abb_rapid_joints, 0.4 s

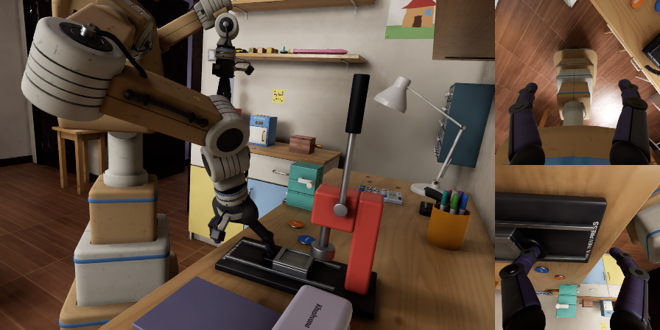R joints -30 71 7 116 -52 -9 -42, 272 -391 790, 28 35 -89, -78 62 0, 109, tips 0 -65 145, 0 60 147. L joints 122 -15 -91 89 -80 30 -74, 282 -32 1046, 0 0 -100, 0 -100 0, 126, tips 0 75 146, 0 -74 147. Torso joints 503. Camera 99 -977 1116, 27 93 -24, 96 -26 7
T_ROB_R: MoveAbsJ [-29.7,70.9,6.6,115.9,-51.8,-8.8,-42.4], vmax, fine, tool0;
T_ROB_R: g_MoveTo 109.2;
T_ROB_R: Set_thumb [0.0,-65.5,145.3];
T_ROB_R: Set_index [0.0,60.3,146.6];
T_ROB_L: MoveAbsJ [122.3,-14.5,-91.3,89.4,-80.4,30.1,-73.8], vmax, fine, tool0;
T_ROB_L: g_MoveTo 126.1;
T_ROB_L: Set_thumb [0.0,74.6,146.0];
T_ROB_L: Set_index [0.0,-74.0,146.6];
Set_torso [503.3];

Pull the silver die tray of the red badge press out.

T_ROB_R: MoveAbsJ [-40.9,67.7,13.1,124.6,-49.8,-14.4,-41.7], vmax, fine, tool0;
T_ROB_R: g_MoveTo 89.7;
T_ROB_R: Set_thumb [0.0,-53.2,146.7];
T_ROB_R: Set_index [0.0,60.9,147.0];
T_ROB_L: MoveAbsJ [122.3,-14.6,-91.3,89.3,-80.4,30.1,-73.8], vmax, fine, tool0;
